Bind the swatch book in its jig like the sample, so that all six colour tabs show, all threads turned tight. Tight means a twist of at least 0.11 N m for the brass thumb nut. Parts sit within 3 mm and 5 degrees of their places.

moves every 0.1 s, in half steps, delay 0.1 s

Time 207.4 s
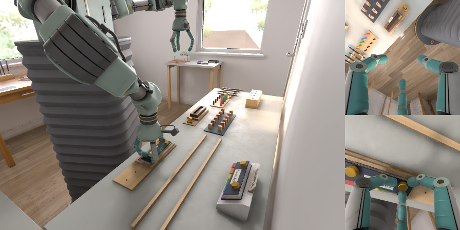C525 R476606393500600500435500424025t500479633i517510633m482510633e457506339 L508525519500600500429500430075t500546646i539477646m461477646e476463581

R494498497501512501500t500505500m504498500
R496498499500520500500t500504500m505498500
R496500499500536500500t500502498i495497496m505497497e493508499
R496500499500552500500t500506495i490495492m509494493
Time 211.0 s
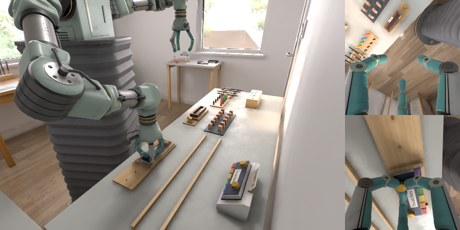C525 R475606392500600501478499597014t500484632i512506631m487509631e439523337 L508525519500600500429500430075t500546646i539477646m461477646e476463581

R499498499500524500500
R499498499500524500500
R499498501500522500500m512494492
R499496504500522500500m514500493
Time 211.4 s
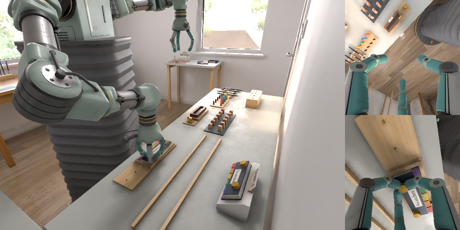C525 R475607392499600500491500600013t500487630i511508632m483497630e438524337 L508525519500600500429500430075t500546646i539477646m461477646e476463581

R499496504500522500500i488496492m514502494
R499496504500526500500t500505497m514503494
R499496504499538499500t500504497m515502494
R499498504499552499500m515502493
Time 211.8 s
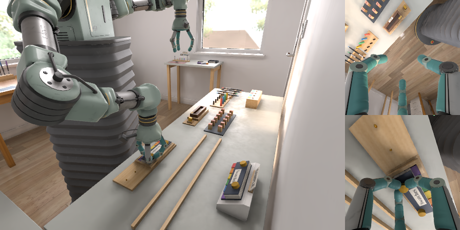C525 R475607392499600500503500600013t500488630i512507632m483499630e437525337 L508524519500600500429500430075t500546646i539477646m461477646e476463581

R499498504500562500500m515502493
R499498504500566500500
R500496506500566500500i485499492m515502493
R499496507500568500500t500503498m515501492e490516507
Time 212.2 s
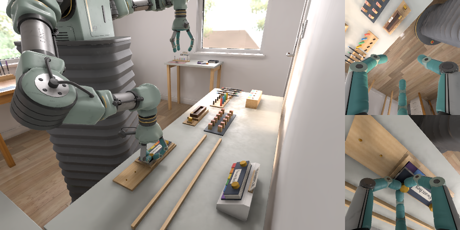C525 R475607392499600500540500592012t500488629i514504632m485502631e434528338 L508524519500600500429500430075t500546646i539477646m461477646e476463581

R499498507500568500500
R500498506500564500500t500502499i484501492
R500498506499546499500i483502491
hold
